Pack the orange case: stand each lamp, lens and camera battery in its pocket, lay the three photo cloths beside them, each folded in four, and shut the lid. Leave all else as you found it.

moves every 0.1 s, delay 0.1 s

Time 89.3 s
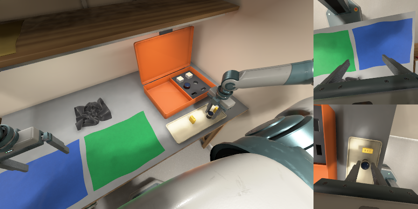C553 R578660354500600501547501412042e641549315 L393630287500600500411500455128e336566223 E472552

hold
R500499499500500500496
hold
R500499499500500500496
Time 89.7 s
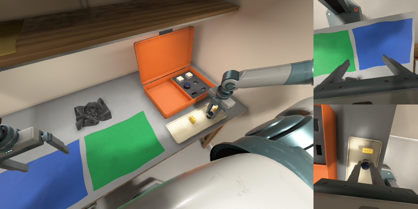C553 R578660354500600500547501412034e641549315 L393630287500600500411500455128e336566223 E472552

hold
R500499499500500500496
hold
R500499499500500500496
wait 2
R500495499
R500491499
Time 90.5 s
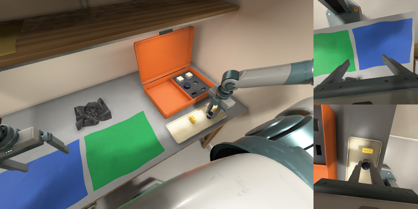C553 R578660354500600500547500412031e641549315 L393630287500600500411500455128e336566223 E472552

R500484499
R499478499
R499471501
R498468504
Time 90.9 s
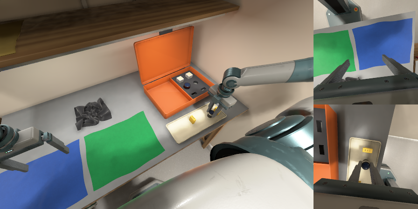C553 R578657354500600500547500412031e641546315 L393629287500600500411500455128e336566223 E472552

R496468511
R494472519
R494479531
R494487542
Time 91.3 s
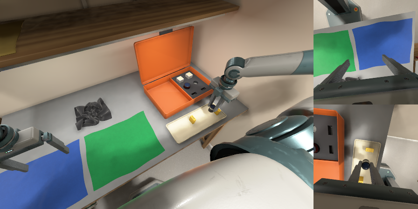C553 R577646357500600500547500412031e641542314 L393630287500600500411500455128e336566224 E472552

R495493550
R495497554
R495498554
R495499554e474548525
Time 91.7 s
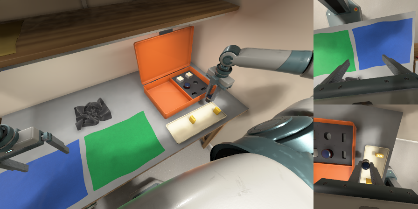C553 R575642372499600499547500412031e638557319 L393629287500600500411500455128e336566223 E472552

R495499554e470542527
R495499555e467537528
R494500553e464533529
R495502551502500499500e463529528
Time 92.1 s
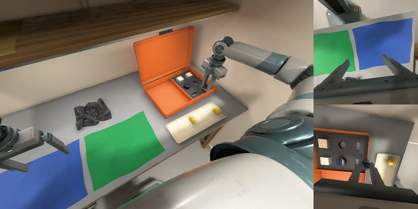C553 R574642393499600499547500412031e629573328 L393630287500600500411500455128e336566223 E472552

R495505548e463523527
R495507545
R495509542
R495511538
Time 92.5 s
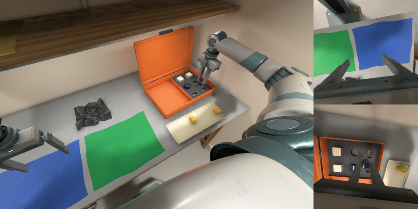C553 R572644410499600499547500412031e617581337 L393630286500600500411500455128e336566223 E472552

R496512532
R497512526
R499512517
R500512509
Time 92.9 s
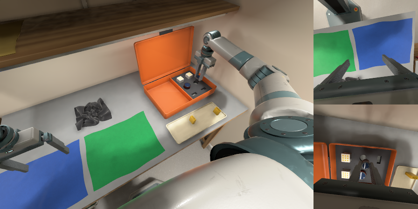C553 R571648421499600499547500412031e606585344 L393630286500600500411500455128e336566223 E472552

R500510503
R500506500
R500503499
hold
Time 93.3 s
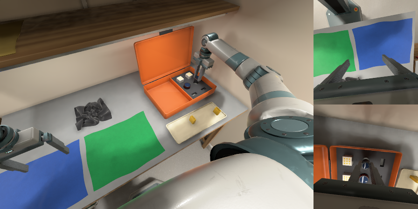C553 R571652425499600501547501412031e604586345 L393630286500600500411500455128e336566223 E472552

hold
hold
R500499499
R500500499
R500502500
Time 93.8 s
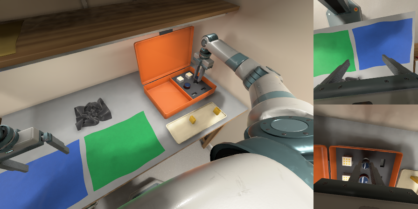C553 R571653425500600501547501412031e604586345 L393630286500600500411500455128e336566223 E472552

R501503500
R501505500
R501506499
R500508499
